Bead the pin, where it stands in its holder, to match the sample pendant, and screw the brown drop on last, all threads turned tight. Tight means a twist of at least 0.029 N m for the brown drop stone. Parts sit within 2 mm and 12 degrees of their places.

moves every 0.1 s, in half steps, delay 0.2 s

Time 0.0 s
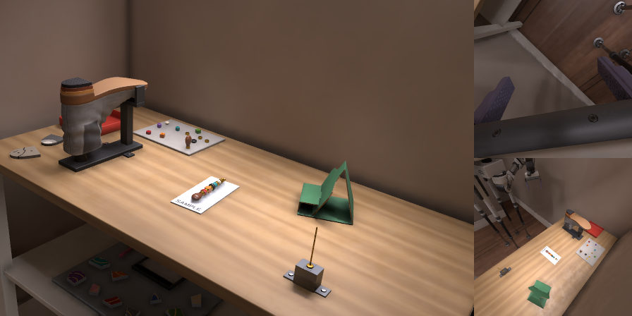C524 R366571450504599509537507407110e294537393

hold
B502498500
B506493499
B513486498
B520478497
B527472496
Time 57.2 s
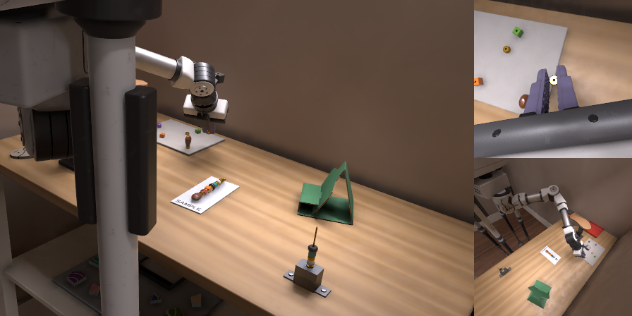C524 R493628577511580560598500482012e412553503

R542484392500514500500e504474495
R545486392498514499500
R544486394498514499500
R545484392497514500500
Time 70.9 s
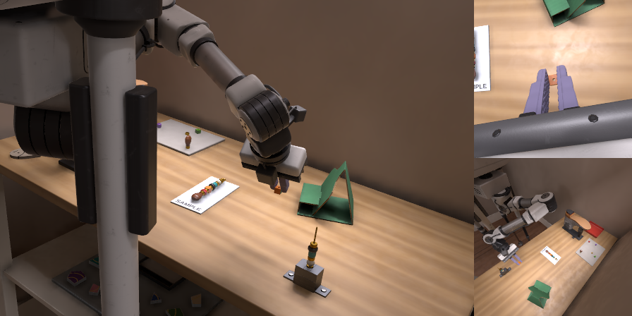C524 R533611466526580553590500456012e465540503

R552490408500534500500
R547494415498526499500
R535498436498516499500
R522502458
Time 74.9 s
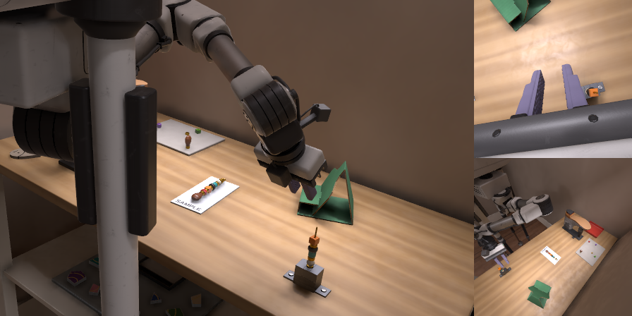C524 R539605453538581546578500437025e471538500

R453516609500482500500e390504513
R453516609502482501500
R455516608502480501500
R456514606501480498500
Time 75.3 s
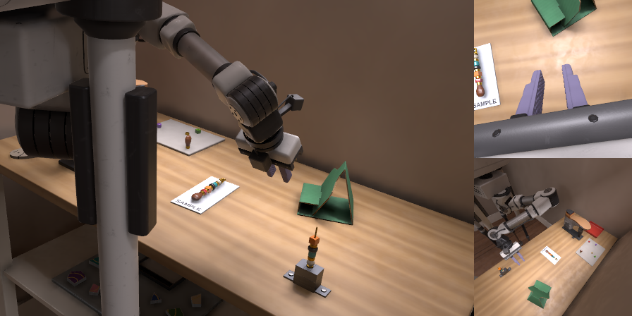C524 R530608475531580551585500448025e449539505

R455514608501480498500
R453514609503480500500
R455516608503482500500
R453516607503482500500e441506487
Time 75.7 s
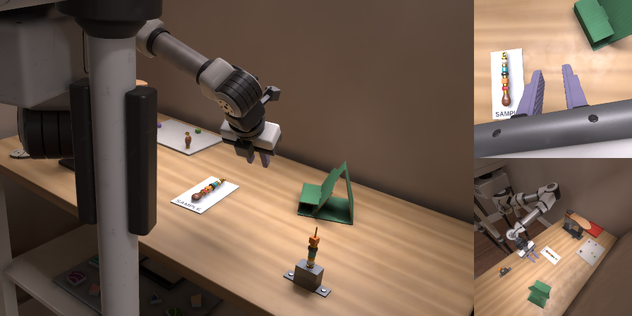C524 R521611496524580556592500460025e430541505

R453516607500480500500
R456514606500480500500
R456516606502480501500
R453514607503482500500
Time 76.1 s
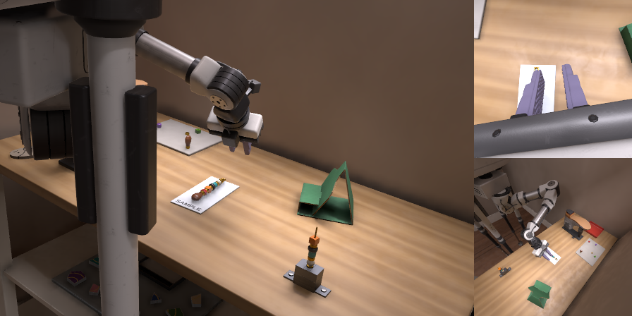C524 R512614518516579559596501472025e418543502

R453514607503482500500
R453514607503482500500e478512495
R456514606503480500500e493510499
R453514607501480498500
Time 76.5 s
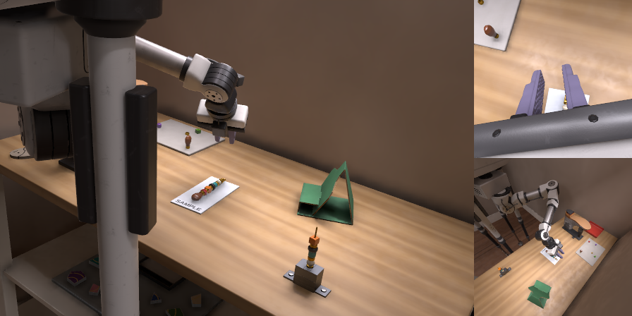C524 R502617539508579561599501485025e411547501

R454514605501480498500
R454516605502482501500
R456516604502482501500
R454514605503482500500
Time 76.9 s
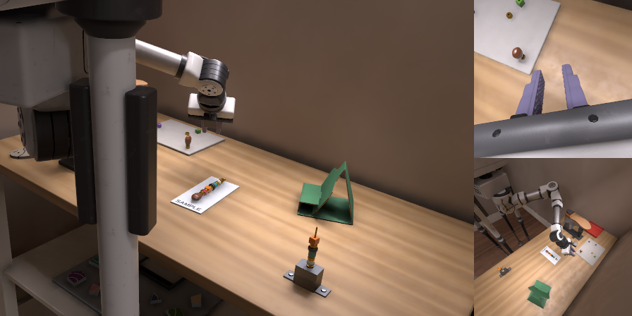C524 R493620561501578562600500499025e410550501

R454514605503480500500
R456514604503480500500
R457516602500482500500
R463528589501484498500
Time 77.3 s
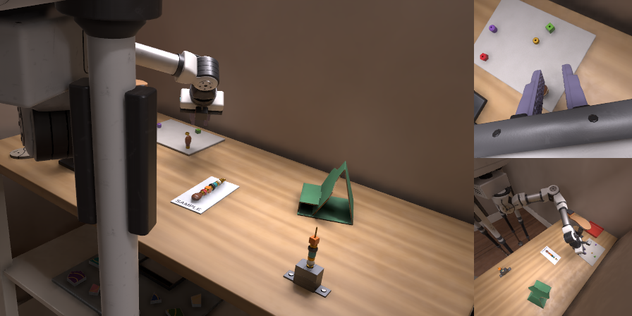C524 R483623582492578563599501512025e413555503

R471540572503488500500
R486544543
R495536519502498501500
R500520503
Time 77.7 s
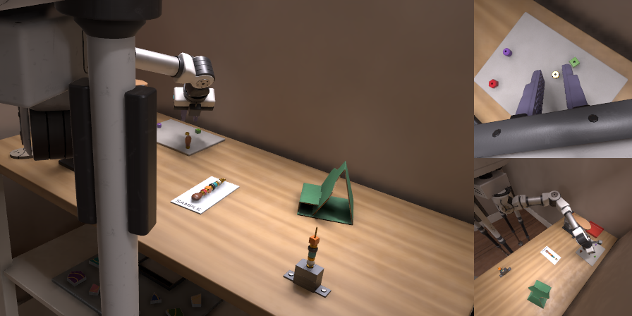C524 R476629600485577561597500523025e419562506

hold
hold
hold
R501508498
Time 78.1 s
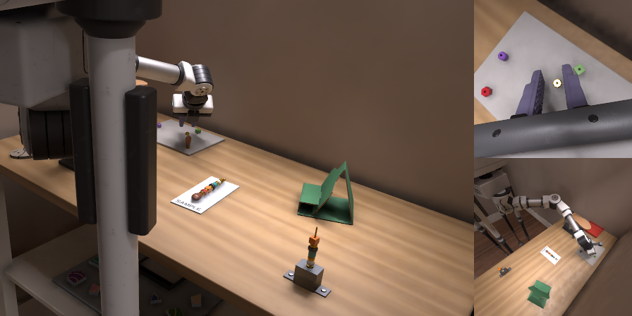C524 R475634602484577562597501524025e421565507

R503518497
R503528497
R501528498500498500475e506512502
R500522500e506506502
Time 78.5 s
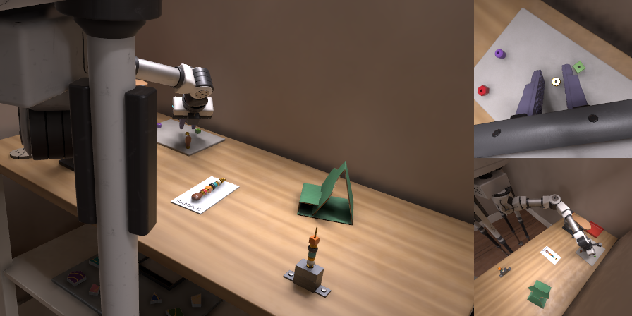C524 R475636602484577562597500524025e421566507

Re504500501
hold
R500500500
R500502500
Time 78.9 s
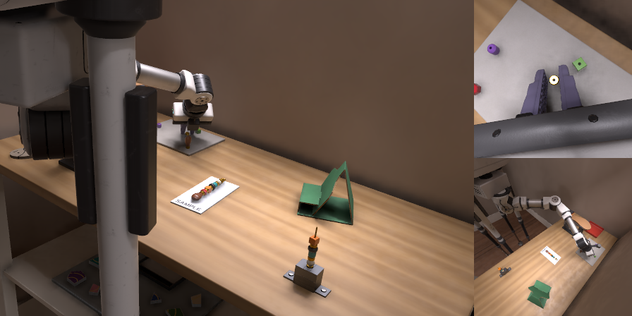C524 R475640602484577562597500525013e422567507

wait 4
R501488498
R502474494498502499500
R509454479500506500500
R520446457500508500500
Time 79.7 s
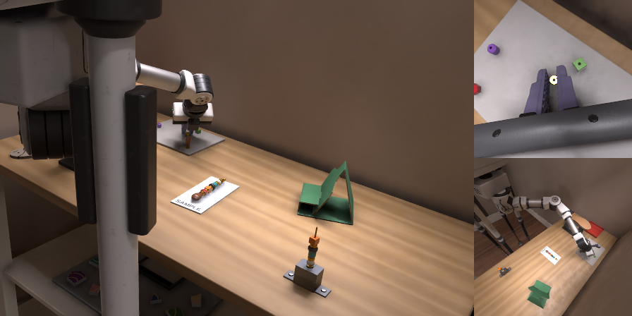C524 R475639602484577562597501525012e422567507

R533456429500514500500
R543474408498516499500
R546484398500520500500
R548486395500520500500
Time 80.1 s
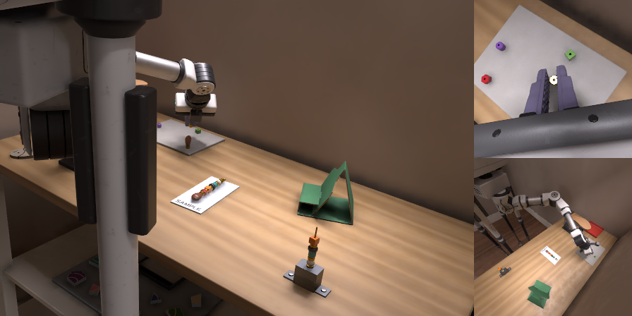C524 R479630594488577563598500519012e417560505

R548486395500520500500e481472489
R547486396498518499500e491474492
R548486395497520500500
R548486395497520500500
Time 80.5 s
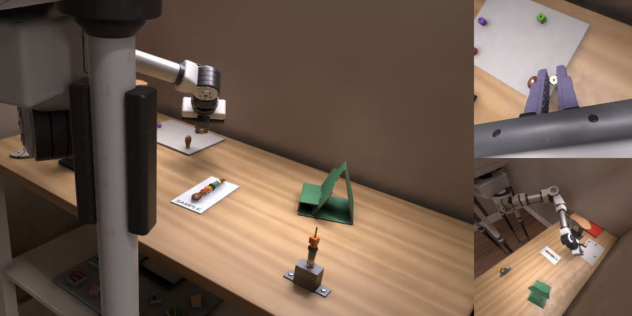C524 R488627573496577564600500506012e411555503

R548486395500520500500
R547486396500520500500
R548486395500520500500e519482503
R548486395498518499500
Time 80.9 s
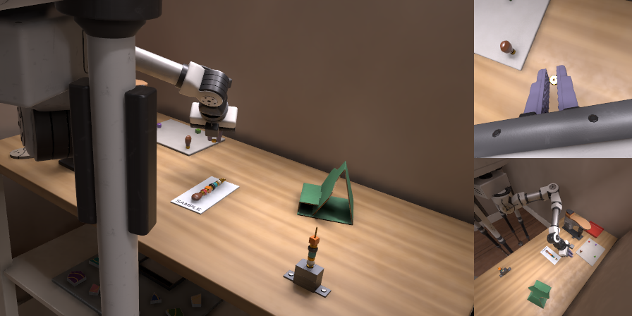C524 R498624552505577564600500492012e411551502

R548486395498520499500
R547486396499520502500
R547486396499520502500
R548486395500520500500e551488511
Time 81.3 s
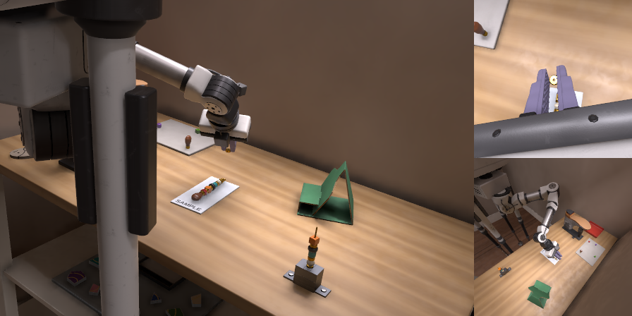C524 R507621531514577562598500479012e414549503

R548486395500520500500e555488512
R548484395500520500500e562490513
R550486393498520499500e571494512
R547486393498518499500
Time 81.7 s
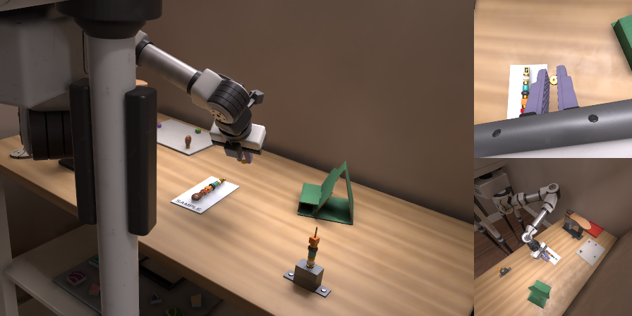C524 R517618510522577560594500465012e424546505

R547486393500518500500
R547486393500520500500
R547486393499520502500
R547486393499520502500
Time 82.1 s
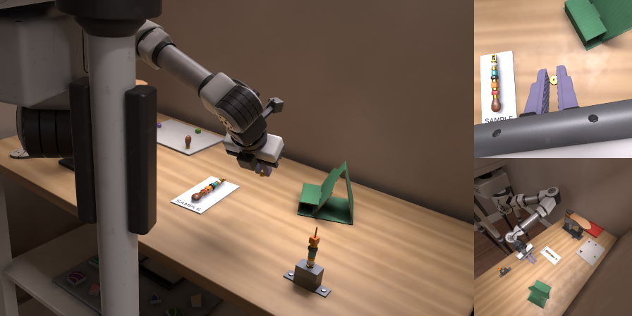C524 R526615489530577556588500453012e439545507

R547486393500520500500e604490485
R547486393498520499500
R547484393498520499500
R547484393500520500500
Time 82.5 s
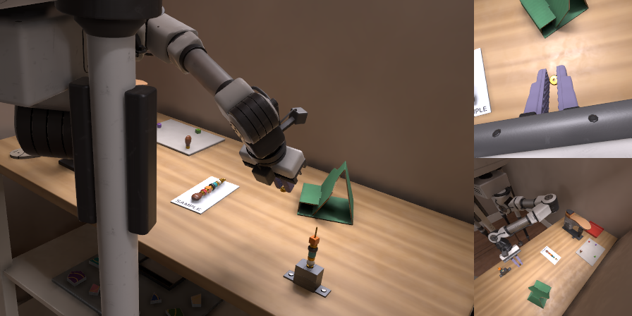C524 R536612468537577552581501441012e460545505

R543490401500516500500
R538494410500512500500
R528500435
R519502458
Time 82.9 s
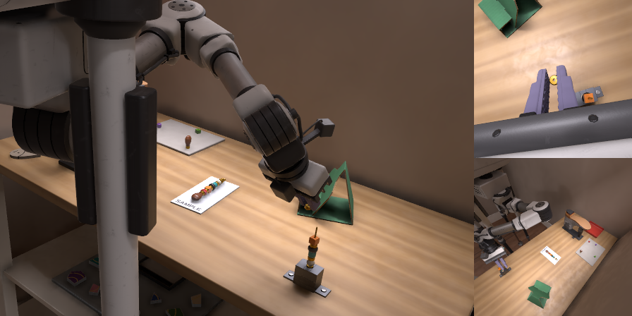C524 R545609447544577546573500431012e481544498

R508502484
R502500494
R500500500500502500500
hold
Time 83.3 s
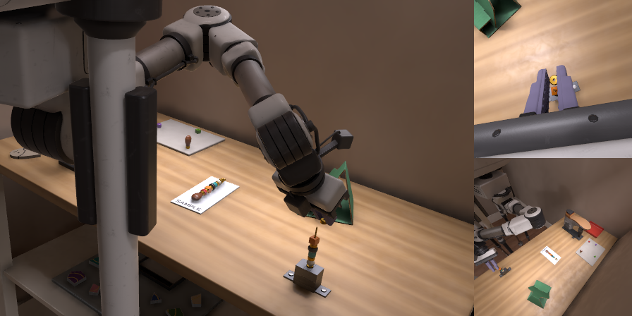C524 R550609437545577545571500429012e492545492

R500500500
R496500499
R488502495
R484502494
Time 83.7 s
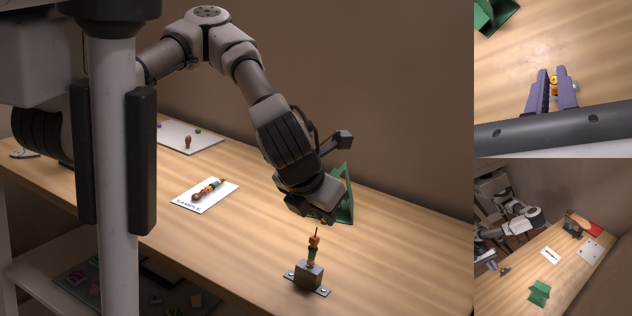C524 R550609437545577545570500429012e491545493

R485502496
R493504496
R496506499
R498508499
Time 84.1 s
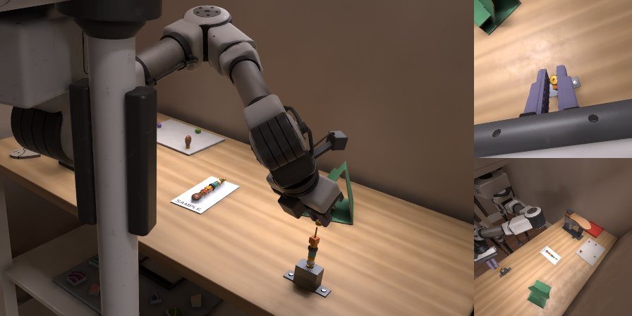C524 R547609436545577545570500429012e491545493

R500508500
R500514500
R500520500
R500522500
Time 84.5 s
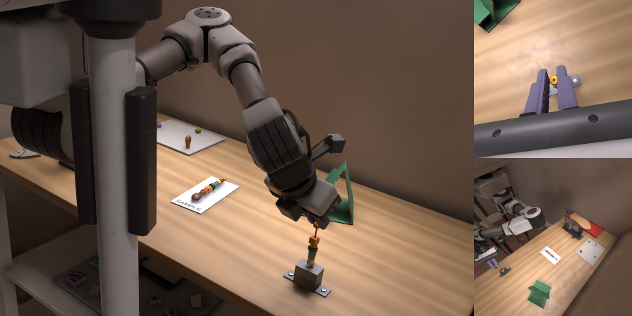C524 R547611436545577545570500429012e492546493

R500520500
R500516500500500500515
R500510500
R500504500
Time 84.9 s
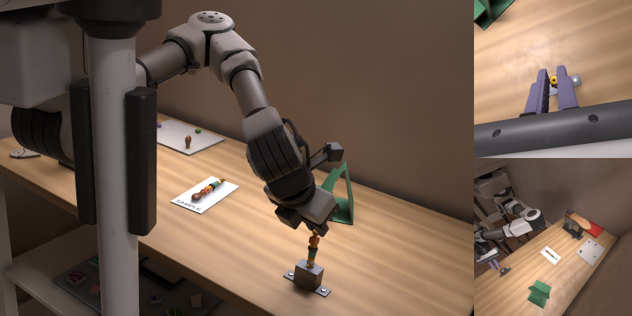C524 R547615436545577545570500429012e493548492

hold
hold
hold
hold
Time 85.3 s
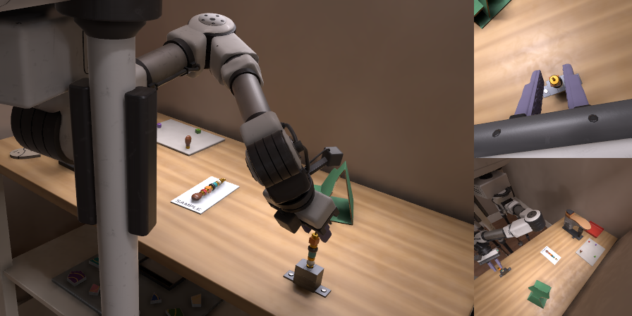C524 R547616436545577545570500429027e493548492

R500488500
R499472504500498500500
R492456519500492500500
R482450540500484500500
R468470573503474500500
R455496598504466501500
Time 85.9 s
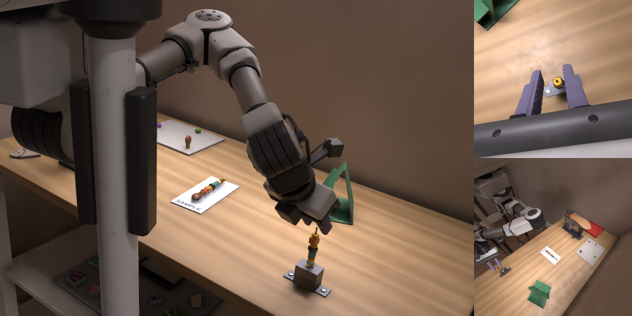C524 R546611438544577546572500430027e491546493

R449512611504460501500
R448514613504458501500e422494531
R449514611504458501500
R448514610504458501500
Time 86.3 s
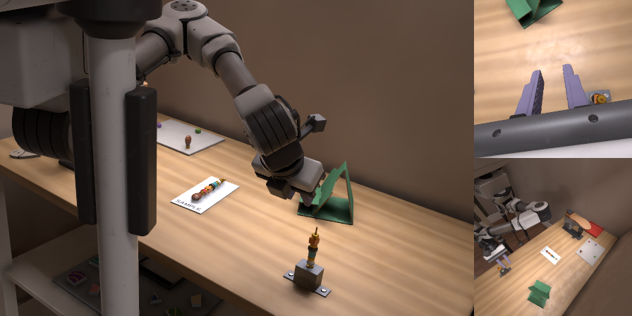C524 R538608455533576556585502447027e478544500

R448514610503458500500
R448514610503458500500
R446514609504460501500
R446514609504460501500
